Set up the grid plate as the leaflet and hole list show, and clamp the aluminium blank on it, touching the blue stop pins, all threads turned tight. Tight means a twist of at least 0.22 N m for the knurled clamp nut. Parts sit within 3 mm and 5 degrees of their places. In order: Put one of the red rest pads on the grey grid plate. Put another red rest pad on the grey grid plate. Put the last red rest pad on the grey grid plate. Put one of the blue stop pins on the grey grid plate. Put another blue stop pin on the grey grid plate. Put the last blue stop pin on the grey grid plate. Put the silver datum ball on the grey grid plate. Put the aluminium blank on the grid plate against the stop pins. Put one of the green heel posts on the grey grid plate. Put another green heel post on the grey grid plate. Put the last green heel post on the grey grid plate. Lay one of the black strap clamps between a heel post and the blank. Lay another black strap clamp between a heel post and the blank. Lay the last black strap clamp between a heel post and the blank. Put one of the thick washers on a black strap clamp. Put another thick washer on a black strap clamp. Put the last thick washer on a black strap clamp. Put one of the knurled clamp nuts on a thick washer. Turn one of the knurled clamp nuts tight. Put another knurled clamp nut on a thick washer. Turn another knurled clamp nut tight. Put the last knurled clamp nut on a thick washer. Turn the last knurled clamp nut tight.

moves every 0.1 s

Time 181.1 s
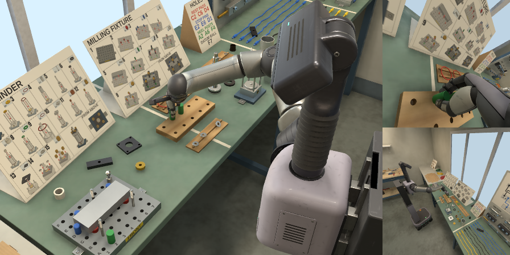C540 R482731540500600500483500599012t513527604i520551605m505552604r492535548e558661507

R499469490r500501499e508497500
R497463479501501500500
R494464463t503519493i498488496m500492496
R490470447500502500500
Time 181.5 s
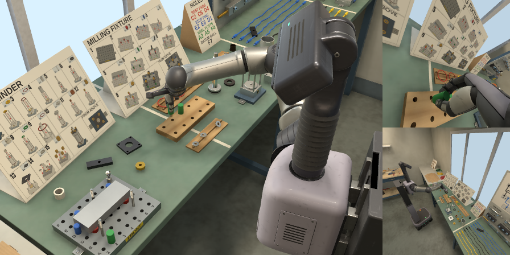C540 R481720533500600500484500599012t513527604i519551605m505552604r492536547e560659507

R487479434500502500500
R486487427500503500500
R486493424500503499500t502518494m500493497e469484491
R486497423500503499500e462485488
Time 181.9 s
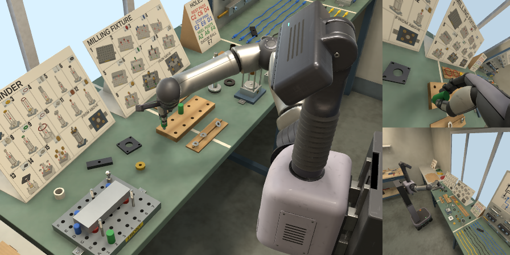C540 R477715509500600500487500599012t513527604i519551605m505552604r492536547e553653505

R486499422499503499500e458486485
R486499422499503500500t502517494i499490496m500494497e454485480
R486499422500503500500t502516494e452486476
R486499422500503500500t502515495m500495498e449489471
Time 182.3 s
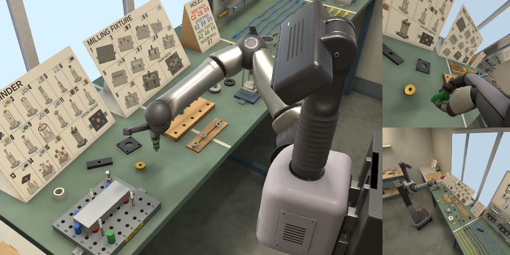C540 R472715484500600500491500600012t513527604i520551605m505552604r492536547e538648498

R486500421500503500500t502514495i498491497
R486501422499503500500t502516494m499494497
R487504423e450498457
R487508425499502500500i498489496e452504455
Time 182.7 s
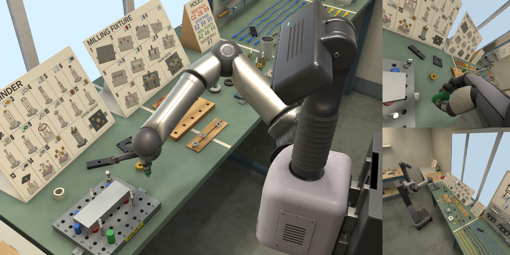C540 R468716458500600500494500600012t513527604i520551605m505552604r492536547e521645486

R489515434500502500500t503517494m500493497e457510457
R491521447500502500500t503518493i498488495m500492497
R494524465t503521492i498486495m500490496
R497521481
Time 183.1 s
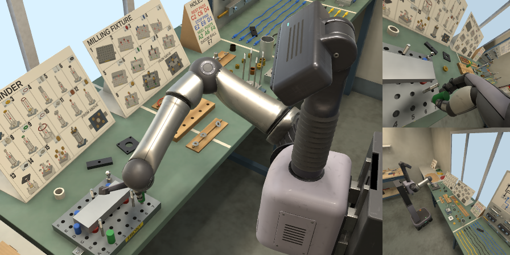C540 R465723441500600500496500600011t513527604i520551605m505552604r492536547e509648473

R499515492
Rt502520493m500492497
R501503499t502518494i498488496m500493497
Rt502516494i498489496
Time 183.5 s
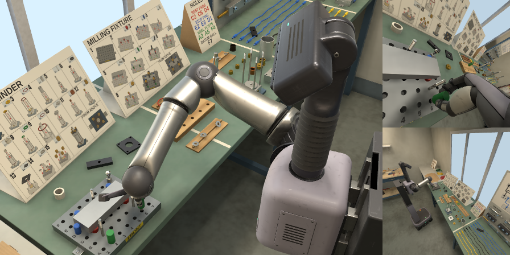C540 R465726440500600500496500600012t512527604i520550606m505551604r492536547e507650471

Rt502514495i498491497m500494498
Rt502512496i499492497m500495498
Rt502511497m500496499
hold
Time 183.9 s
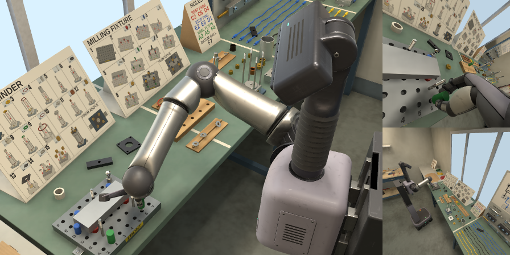C540 R465726440500600500496500600012t513526604i521550605m505552605r492536547e507650471

hold
Ri498493498m500496498
hold
R500500500t502511497
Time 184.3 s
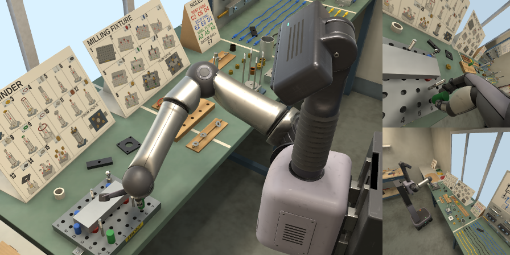C540 R465726440500600500496500600012t513526604i520550606m505552605r492536547e507650471

R500501500
R500503500m500497499
R500504499i499493498
R501505499
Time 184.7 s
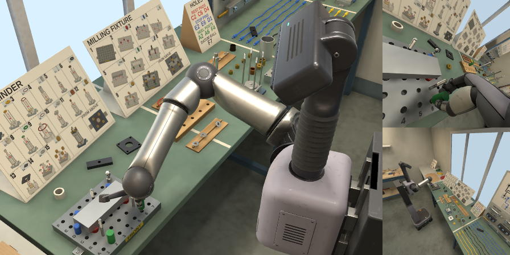C540 R465727441500600500496500600013t513526604i520551606m505552605r492536547e506651471

R501505499
R501504499t502509497
R500503499t502509498i498494498
R500502499t502508498
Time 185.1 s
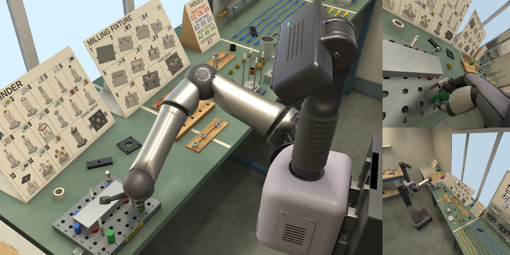C540 R465729441500600500496500600013t513525604i520551606m505552605r492536547e506652470

Rt501509498
Rt501510497
hold
hold
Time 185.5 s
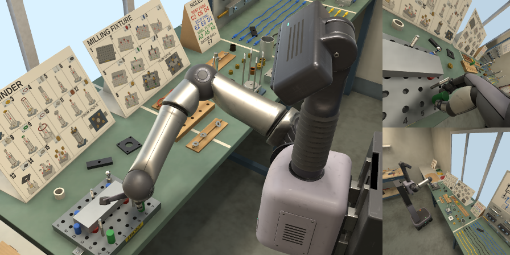C540 R465729440500600500496500600013t513526604i520551606m505552605r492536547e506652470

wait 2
R501501500
R501503500
R501504499500501500500e499506502
R500505499t501507498i499495498m500498499
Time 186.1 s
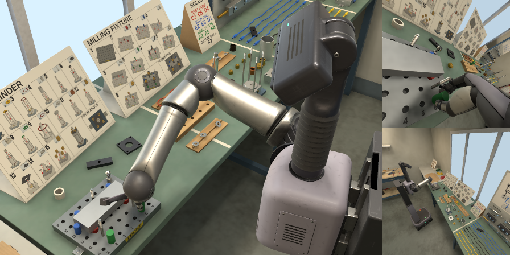C540 R465730441500600500496500600013t513526604i520551606m505552605r492536547e506652470

Rt500503500i500498500m500499500
Rt500499500i500501500m500501500
Rt500498500i500502500m500502500
Rt500497500i500504500m500504500
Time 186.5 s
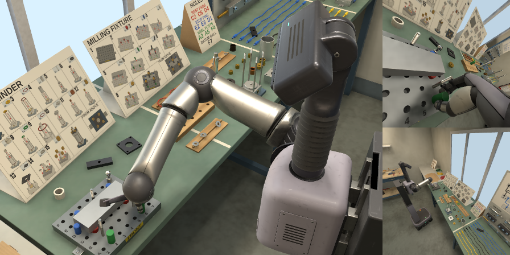C540 R465731441500600500497500600016t513524605i520552606m505553605r492536547e505654471

Rt500496500i500505500m500505500
Rt500494500i500508500m500506500r500499504
Rt500496500
Rt500498500r500499504
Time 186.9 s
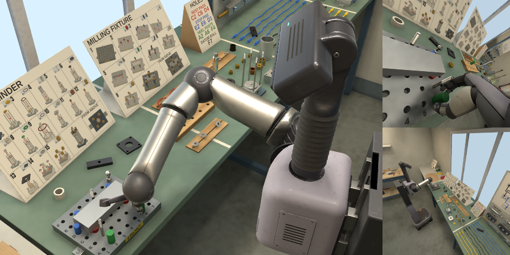C540 R465731441500600500497500600028t512519605i520559606m505559605r492535550e505654470

Ri500501499r500499505
hold
hold
Rr500500502
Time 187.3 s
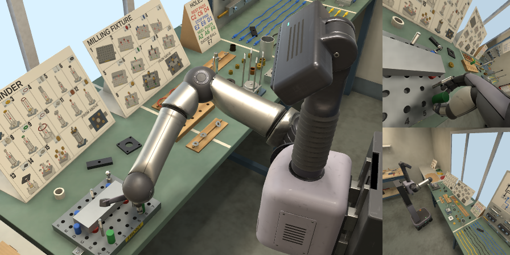C540 R465731441500600500497500600029t512518605i520560605m505560605r492534555e505654470

hold
hold
R501493499
R501485500
R502472504
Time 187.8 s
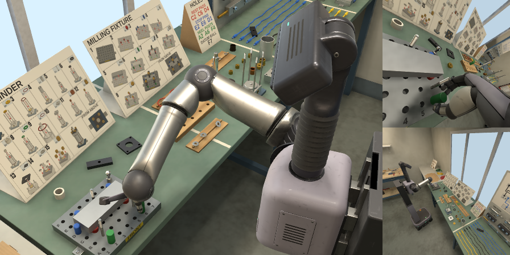C540 R465729441500600500497500600029t512518605i520560605m505560605r492534556e506653471

R503464511500499500500
R507466527e524482524
R511474543500498500500e532487535
R515485558500498500500e540493543
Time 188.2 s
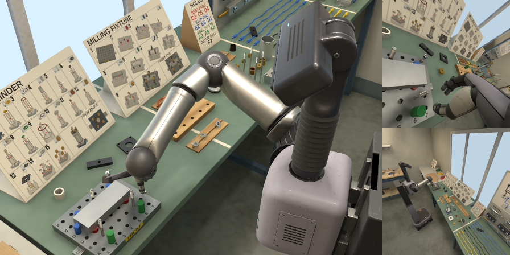C540 R467718450500600500495500600029t512518605i520560605m505560605r492534556e513647477

R517493567500498500500e546497545
R519498572500498500500e550502544
R519500573500497500500e553505541
R519501574e554508536
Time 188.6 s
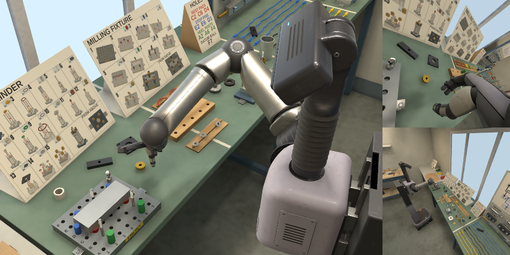C540 R472718475500600499492501600029t512518605i520560605m505560605r492534556e528646492

R519501574501497500500e554511531
R519501573501497500500e554514527
R518500573501497500500e552518523
R518500573
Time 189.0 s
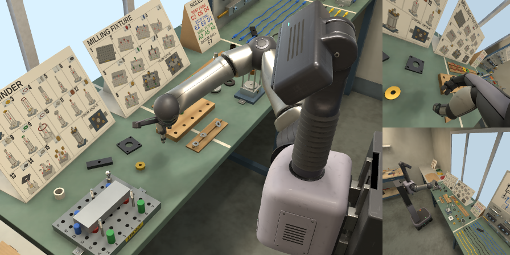C540 R478718500500600499489501599029t512518605i520560605m505560605r492534556e546651502

R518500574501498500500
R519500574501497500500
R519500574
R519501574500497500500
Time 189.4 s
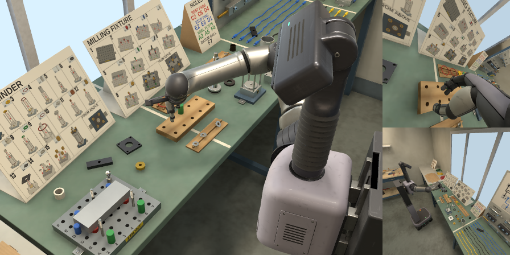C540 R484718525500600499486500599029t512518605i520560605m505560605r492534556e560657507

R518502572
R516506565501498500500
R514510555501498500500
R510513538
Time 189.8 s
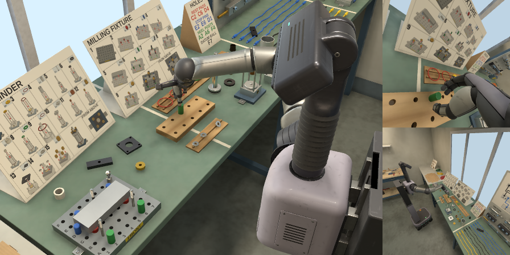C540 R489721546500600499484501599029t512518605i520560605m505560605r492534556e565660507

R506512522501499500500
R503508509
R501504503
hold
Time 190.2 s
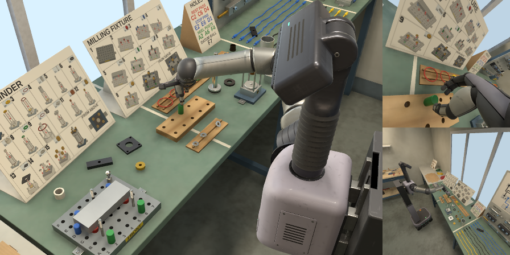C540 R490724551500600500483500599029t512518605i520560605m505560605r492534556e565661508

hold
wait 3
R500503498
R500508498
R500516498e497506501
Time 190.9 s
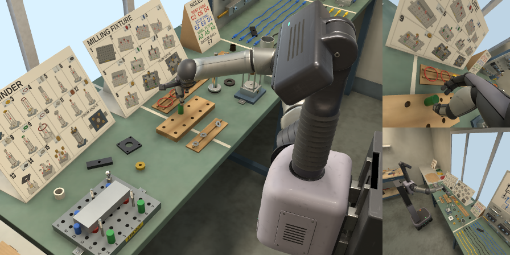C540 R490725550500600500483500599029t512518605i520560605m505560605r492534556e565661508

R500521498
R500520498
R500515499
hold
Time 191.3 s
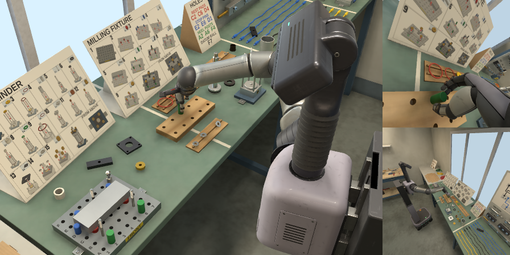C540 R490731550500600500483500599029t512518605i520560605m505560605r492534556e564663508

R500503499
hold
Rt500505500i500497500m500496500
Rt500506500i500491500
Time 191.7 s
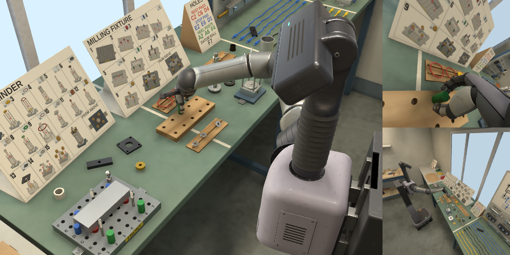C540 R490733550500600500483500599028t513519605i520560605m505559605r492534556e563663508

Ri500493500m500496500
Rt500505500m500496500
Rt500504500i500497500m500496500
Rt500505499m500498500
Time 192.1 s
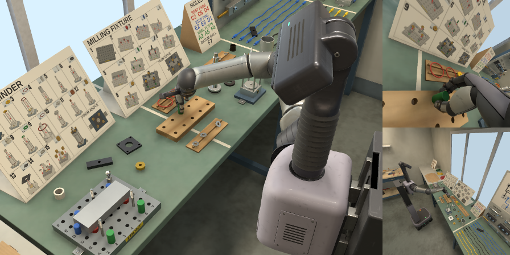C540 R490733550500600500483500599016t513525605i520553605m505554605r492534556e563663508

Rt502516494i499492497m499494497r500500498
Rt502521491i498490496m499492496
Rt502518493r500500497
Rt502519492i498488496m500491496
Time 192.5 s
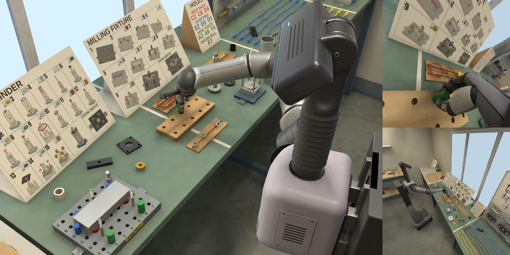C540 R490733550500600500483500599012t512528603i520552605m505553604r492534554e563663508

Rt503522492i498486496m500489496r500500498
Rt503522491i498486495r500500498
Rr500500498
Rt503520492i497489496m500491496r500500498
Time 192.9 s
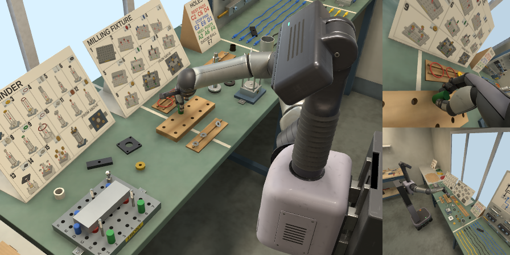C540 R490733550500600500483500599011t512528604i521551605m505552605r492534551e563663508

Rt502517494i498491497m500493497r500500498
R500497499t502514495i498492497m500494497r500500498
R500494499t502512496i499493498m500495498r500501498
R500486498t501511497
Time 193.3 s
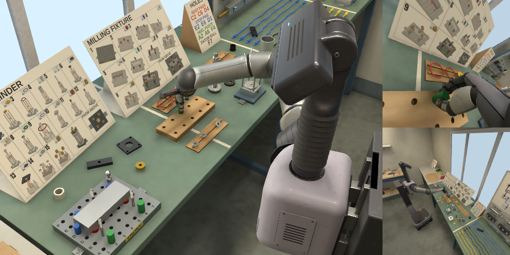C540 R489732550500600500483500599012t513527604i520552605m505552605r492535548e564663508

R499476497r500501499
R495467490r500501499
R487462479t502513496
R477463465
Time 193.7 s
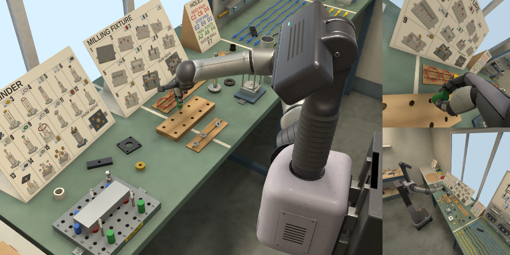C540 R488723548500600500483500599012t512527604i520552605m505552605r492536547e565661508

R468469450t502511496m500496498
R462478440t502511497e469481494
R458484434
R456489432t502513496i498492497m500495498
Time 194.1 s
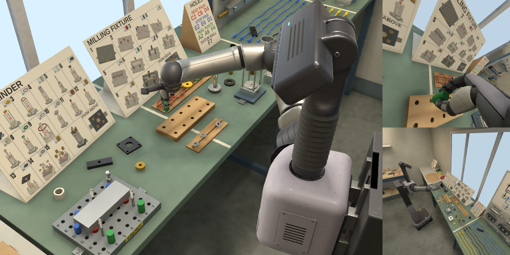C540 R476715530500600500483500599012t513527604i520552605m505552605r492536547e555655506

R456492431t502514495
R456493431e449484479
R457493430e447488475
R456493430t502515495i498491497m499494498e447491471
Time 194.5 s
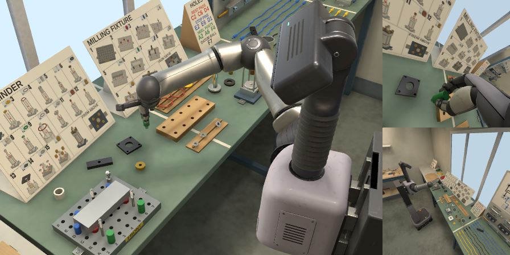C540 R462712507500600500483500599012t513527604i520552605m506552605r492536547e538649499

R456492431t502516494i498490496m499493497e447492466
R456493431t502517494e448495462
R456493431e449498457
R457495431t502518494i498489496m500493497e451503454
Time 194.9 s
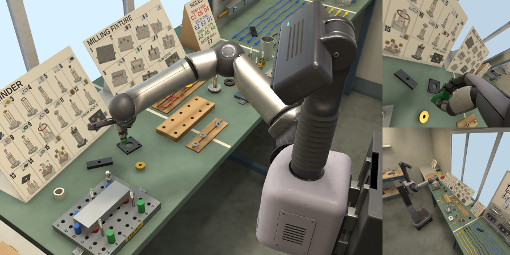C540 R447710485500600500483500599012t513527604i520552605m505552604r492536547e521646486

R457500431t502519493m500492497e454508450
R459509433e455516447
R460519436t502518493e458523444
R465527443t502518494m500493497e465529447
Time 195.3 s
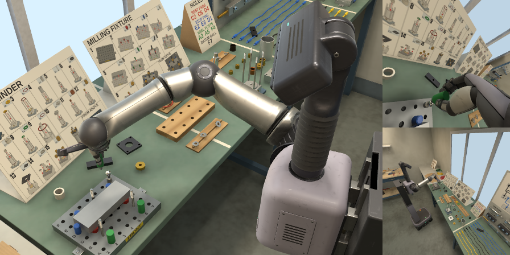C540 R433713462500600500483500599012t512527604i519552605m505552605r492536547e505651469

R472533454
R481532468t502517494
R490526483t502516494i499490496m500494497
R497517493t502515495i499491497
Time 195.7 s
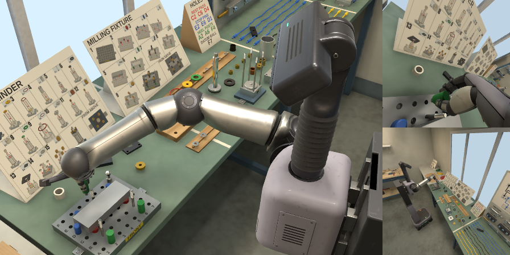C540 R426723450501600500483500599012t512527604i519552605m505552605r492536547e498660455

R500508498
R501503499m500494498
hold
hold
